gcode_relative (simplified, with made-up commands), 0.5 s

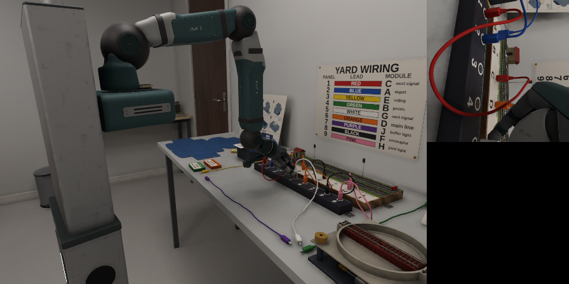R 605 -92 56, 41 -52 -75, 86 50 12, 0, tips 15 36 124, 16 57 125, 7 45 64. Base. Camera -174 -684 417, 56 79 -24, 81 -59 -4

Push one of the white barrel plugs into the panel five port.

G91 G1 X-0.5 Y-0.4 Z-1.8 A0.3 B-1.2 C-0.1 S0.0
